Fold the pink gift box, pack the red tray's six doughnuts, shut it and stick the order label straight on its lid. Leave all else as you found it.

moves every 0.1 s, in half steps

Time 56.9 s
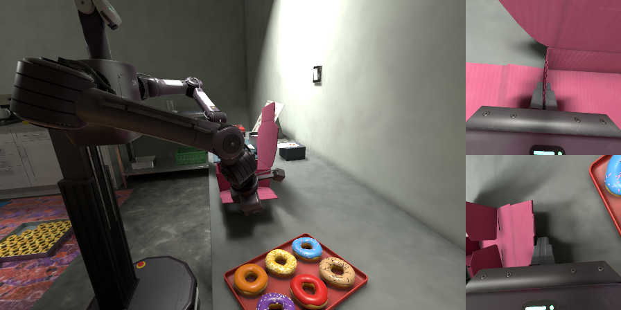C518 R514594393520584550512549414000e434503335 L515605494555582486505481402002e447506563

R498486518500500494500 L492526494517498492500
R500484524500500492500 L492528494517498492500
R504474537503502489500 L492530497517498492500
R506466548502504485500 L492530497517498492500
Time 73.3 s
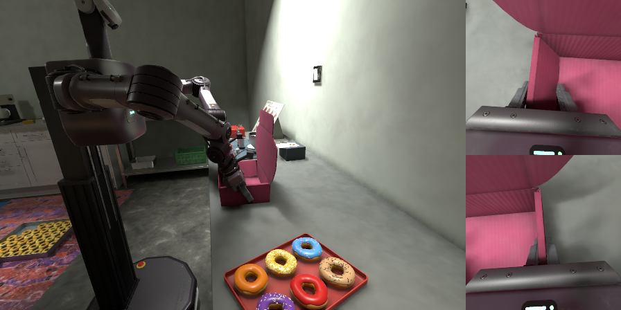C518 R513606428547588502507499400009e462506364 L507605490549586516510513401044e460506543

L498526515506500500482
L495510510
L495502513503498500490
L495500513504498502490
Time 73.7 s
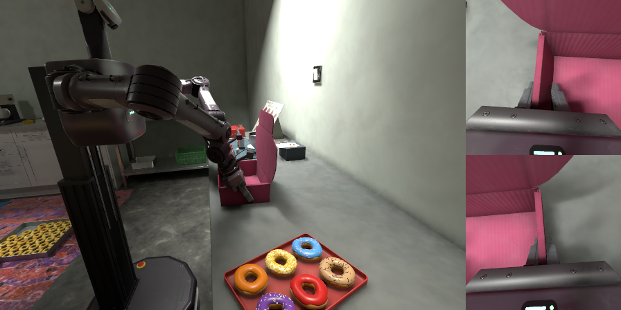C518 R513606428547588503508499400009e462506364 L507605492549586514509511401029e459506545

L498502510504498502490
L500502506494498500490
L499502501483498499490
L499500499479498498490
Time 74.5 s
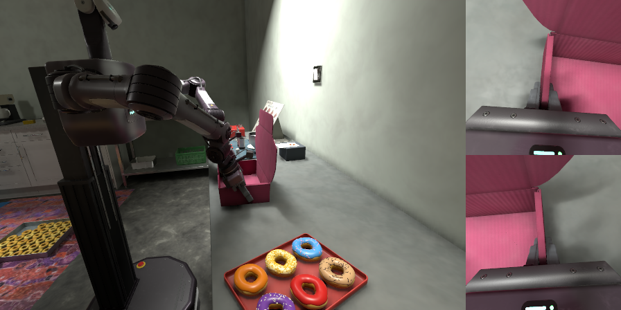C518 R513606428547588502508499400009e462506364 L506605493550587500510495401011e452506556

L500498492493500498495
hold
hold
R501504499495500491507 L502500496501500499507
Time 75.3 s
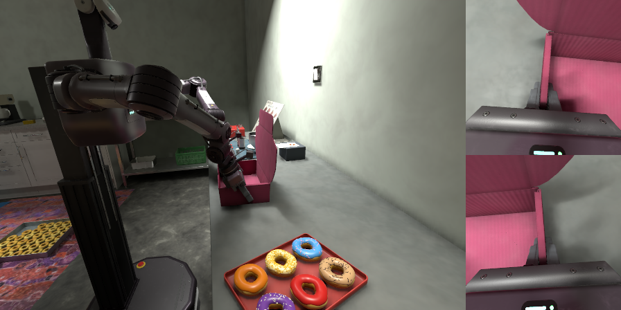C518 R513606428547588502508498400009e462506364 L506605493549587504509500400011e454506554

L500520500
L500526500
L500532500
L500536500
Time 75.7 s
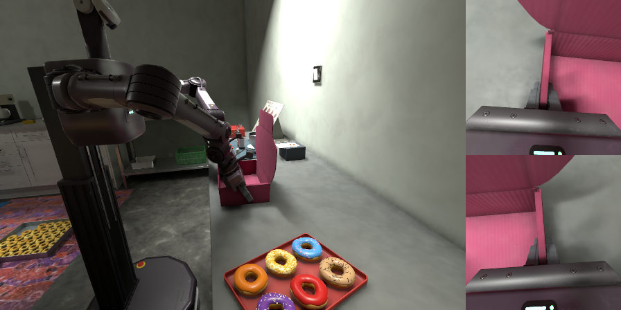C518 R513606428547588502508498400010e463506365 L506605493549587504509500400011e454507553

L501540501
L501540501
R503504500498500491500 L501534501
R503502500500500492500 L501518501
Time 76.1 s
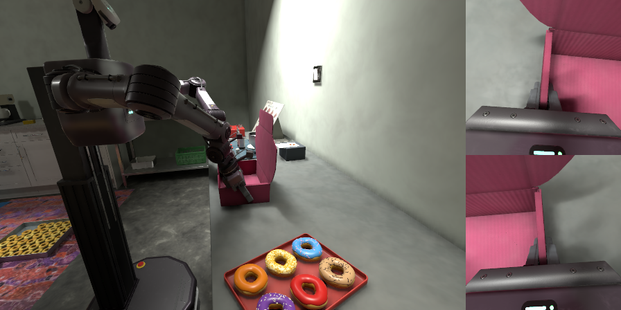C518 R513606428547588502508498400010e463506365 L506606493547588504509500400011e454507553

R503498500505500493500 L501502501
R501496499 L503498500
hold
hold
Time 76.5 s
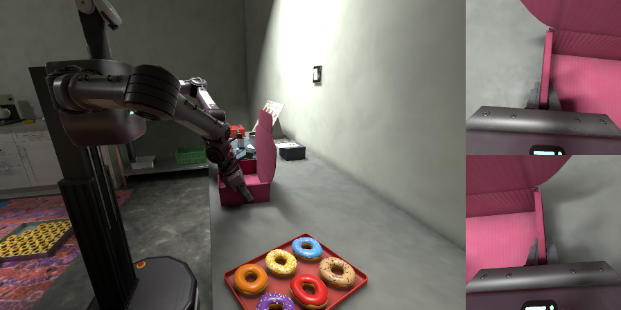C518 R513606428548588504508500400010e462506363 L506606493548588504509500400011e454507553

hold
L501502501510498496490
L501500501517498498500e526498463
L501498501521496497500
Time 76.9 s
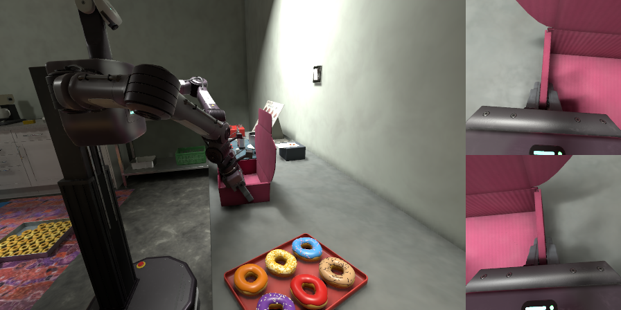C518 R513606428548587503508500400010e462505363 L506605493548588508508504400011e455506551

L503496500521496497500
L502494496504496496500
R500502503 L502496496489496494500
L502498496479496492500
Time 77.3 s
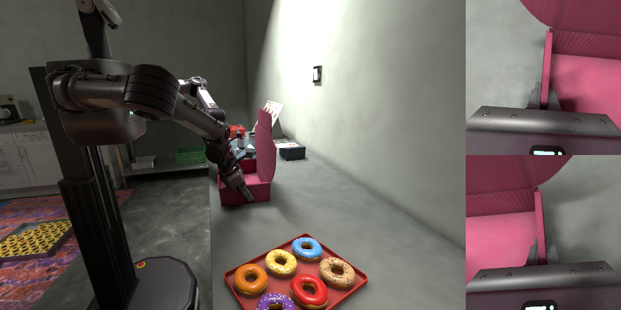C518 R513605428549587504508500400010e461505362 L506605493548587503509499400009e455506553

L503494494478496493500
L502494496493498495500
L500498500509500498500
L500500500504500499500
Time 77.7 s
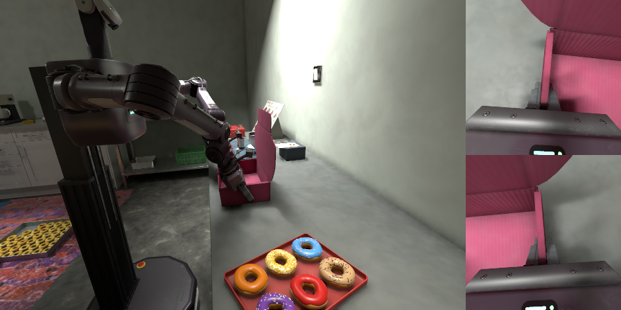C518 R513605428549587504508500400010e461505363 L506605493549587504509500400009e454506553

hold
hold
L499500501502498496507
hold
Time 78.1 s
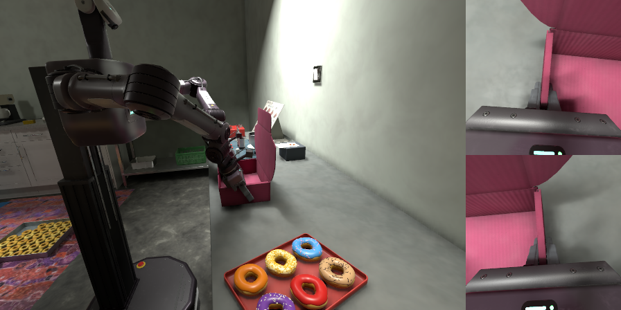C518 R513605428549587504508500400010e461505363 L506605493549587504509500400009e454506553

L500502500
L500506500
L500510500
L500518500
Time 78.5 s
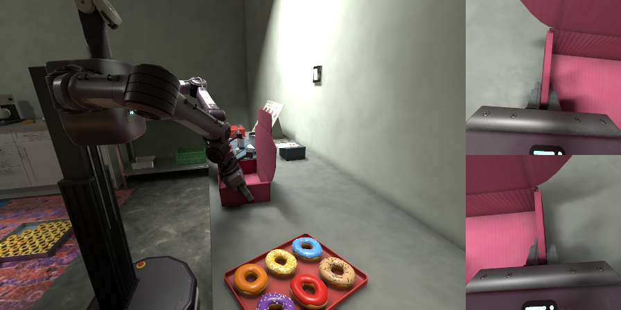C518 R513605428548588504508500400010e462505363 L507605493549587505509500400009e454507553

L499524501
L499528501
L497534503
L497538503
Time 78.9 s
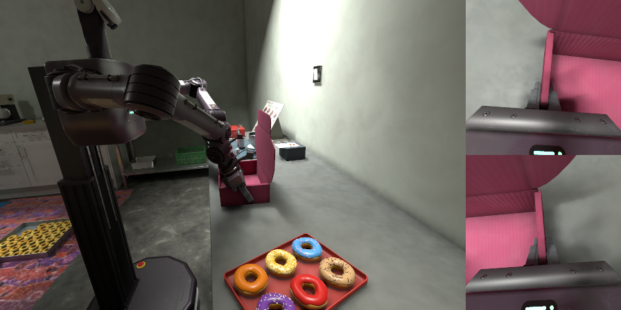C518 R513606428547588503507500400010e462506363 L507606493547588504509500400010e455507553

hold
L498534504
L498516504
L498500504
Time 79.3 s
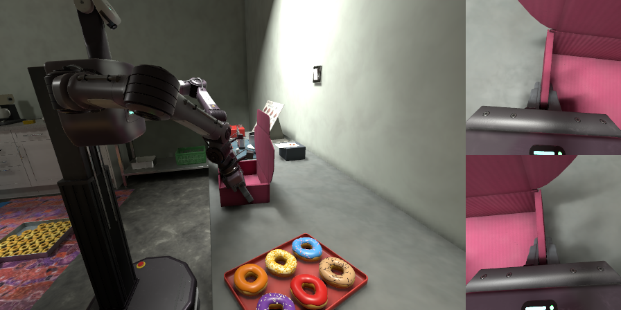C518 R513606428547588503507500400010e462506363 L507606493547588504509500400009e455507553

L497496503
hold
hold
hold
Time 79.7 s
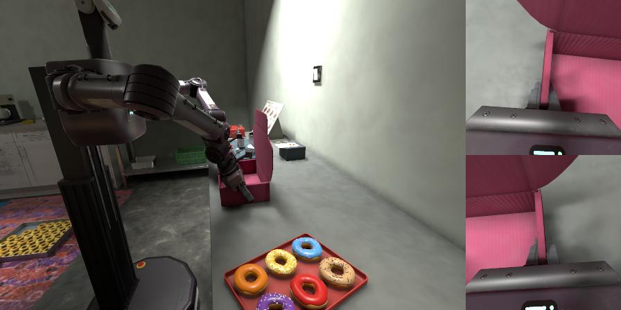C518 R513605428549587504508500400010e461505363 L506606493549587505509500400009e454507553

B500499500
B502492503
B506480510
B510467516
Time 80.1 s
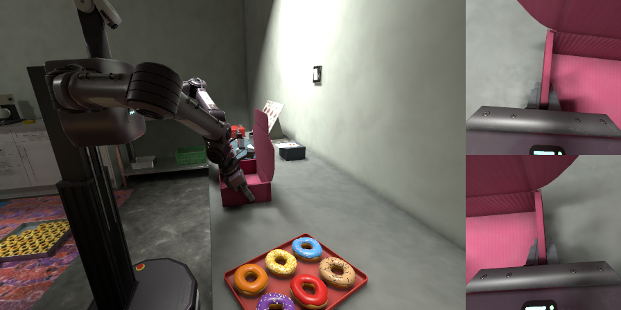C518 R515605427549587505510500401010e464506360 L507606491549587505512500401009e454507550

B513456521
B515448524
B516446526
B516448525
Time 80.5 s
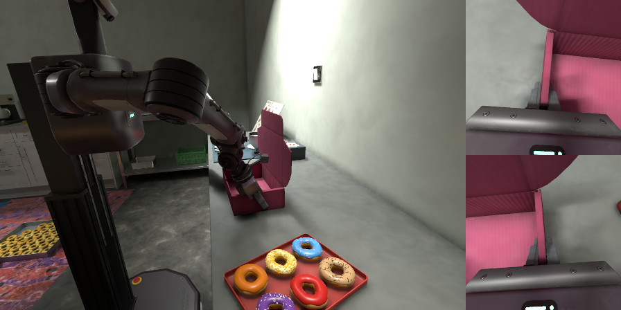C518 R525605413548587509518500402010e478505345 L512606477548587509519500402009e455507534

B514454522
B511463518
B507475513
B503489506
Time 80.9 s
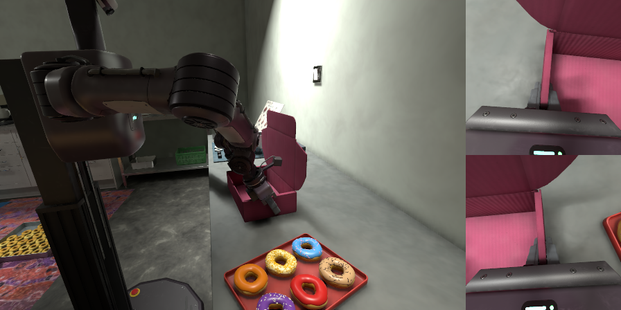C518 R533605406547587511522500403010e490505335 L516606469547588512524500403009e456507522

hold
hold
R514498512500504500490 L514500509500502500490 B500499501
R530498515501506501504 L532500514501504501500
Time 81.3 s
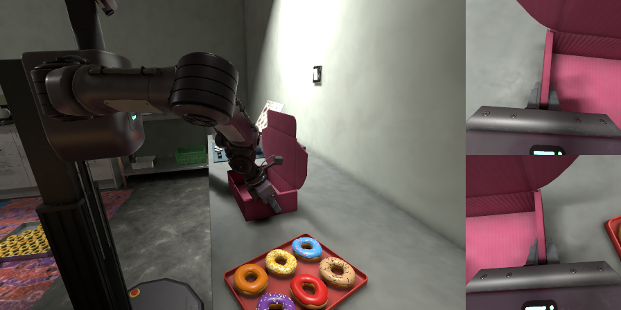C518 R534605408547587510522500402010e491506335 L518606471547588511523500403009e456507522

R540498517500508500500 L539500513501504499500
R533498516500508500517 L535500511500506497505
R521496514501508499500 L531498513500506497500
R507498505 L526498514500504497517
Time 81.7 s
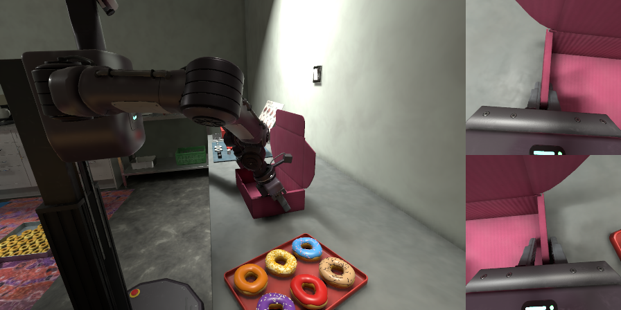C518 R541605411547588509518500402027e493506340 L526606474547588509519500402016e456507521

R500498500 L517498509
L507498505
hold
hold
hold
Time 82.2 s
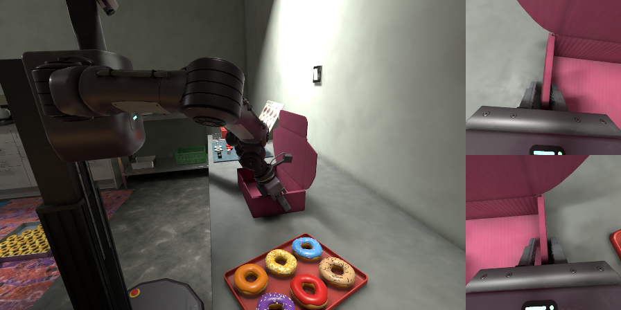C518 R541605411548588509518500402027e493506340 L528606475547588509519500402026e456506521

hold
hold
L496500501
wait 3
R483470496 L485474498
R466440493 L469448496
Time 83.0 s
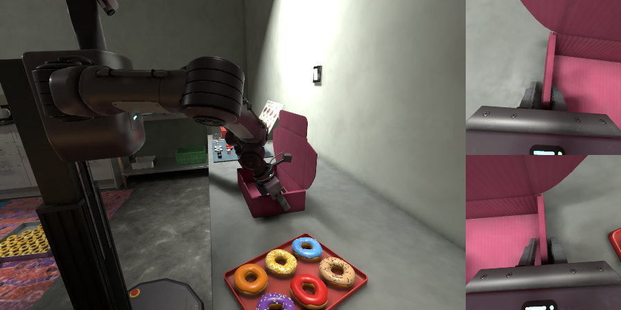C518 R540603410547588509518500402027e493505339 L527604475547588509519500402026e455505522

R455420492 L461430493
R452416487499502499506e492458480 L458424493e484462515
R466428466499506499500e487462468 L456424500499502499500e475460520
R483448437500510500520e477476448 L454430512496502501503
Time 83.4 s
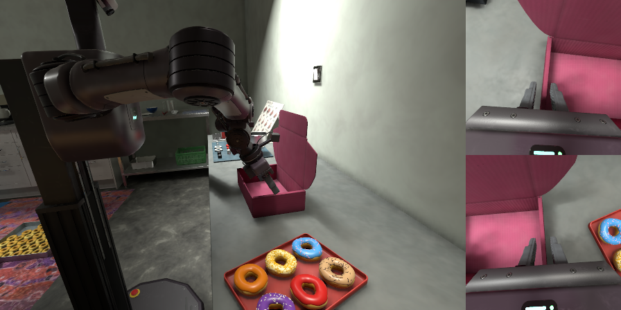C518 R531586406549587508516500401027e490497332 L518588474548587508518499402026e450497528

R503472405500518500500e466490431 L456448538486504505500
R518490380500522500533e452498419 L458462563477506508505
R521498372500522500500e444500418 L454472577474506507500
R522498371500524500532 L454474580474508507500
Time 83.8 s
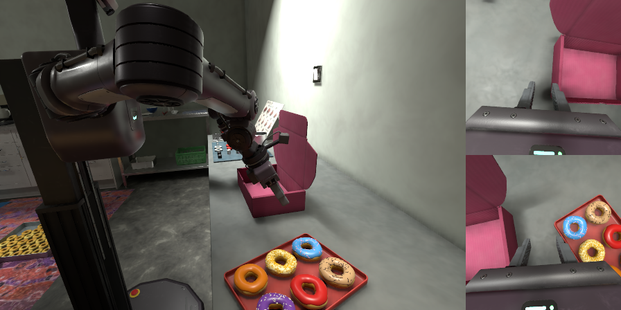C518 R534582382549587501501500400055e479495314 L508578486544590494515485402031e427496542

R524498372499524499500 L454474580474508507500
R524502372499524499512 L456474579473506509504
R526510386499520499500 L457474577473508509500
R529524408499516499500 L460476575476508506500
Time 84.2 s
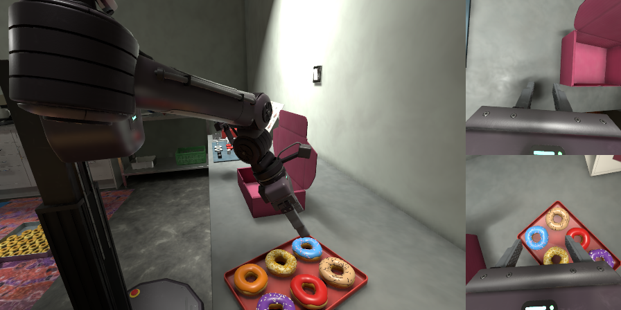C518 R539583355549587492484500401081e466498301 L498573504538589473511466406035e402500547

R535546443500510500500 L474486546486504505500
R537558472e525508515 L491494514
R523540490
R507512499
